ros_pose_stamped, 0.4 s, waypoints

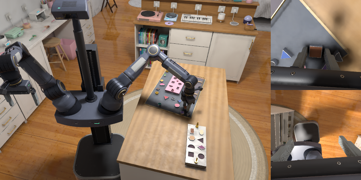R 396 -203 1284, 0 0 -100, 0 -100 0, 110. L 75 678 908, 0 0 -100, 97 25 0, 40. Base. Camera 1144 317 1983, -76 1 -65, 2 100 -1
right_pose: {position: {x: 0.3959, y: -0.2028, z: 1.2843}, orientation: {x: 1.000, y: -0.001, z: -0.001, w: 0.000}}
right_gripper: {position: 0.1100}
left_pose: {position: {x: 0.0747, y: 0.6775, z: 0.9083}, orientation: {x: -0.614, y: -0.789, z: -0.001, w: 0.002}}
left_gripper: {position: 0.0402}
base: {forward: 0.0000, left: 0.0000, turn_left: 0.000}

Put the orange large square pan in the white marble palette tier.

right_pose: {position: {x: 0.3958, y: -0.2028, z: 1.2844}, orientation: {x: 1.000, y: 0.000, z: 0.000, w: 0.000}}
left_pose: {position: {x: 0.0738, y: 0.6777, z: 0.9085}, orientation: {x: -0.614, y: -0.789, z: -0.001, w: 0.002}}
left_gripper: {position: 0.0002}
base: {forward: 0.0001, left: 0.0000, turn_left: 0.000}
